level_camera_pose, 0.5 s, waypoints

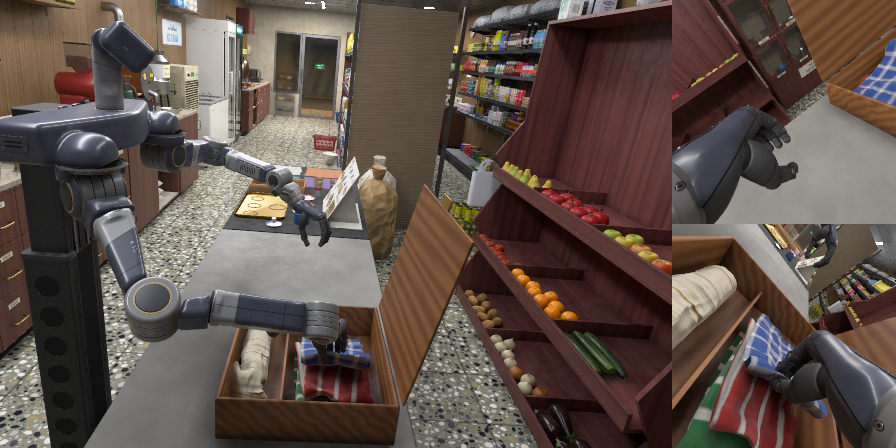R 31 649 918, 17 97 19, -1 -19 98, 0, tips 15 36 125, 23 50 126, 4 51 127, -13 48 122, -27 49 109. L -23 552 1372, 12 96 -24, -96 17 23, 30, tips 15 -25 124, 21 -69 125, 4 -69 125, -12 -70 122, -27 -72 109. Base. Camera 745, 3 33 94, 100 -8 0
R508662480517597519499481598000t500500500i500500500m500500500r500500500l500500500 L494638593512596476404517523030t500500500i500500500m500500500r500500500l500500500 B500500500

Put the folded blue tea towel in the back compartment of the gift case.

R508667476517596520499480598000t503532486i496482492m500489494r500500499l500501500 Lt500501500m500499500
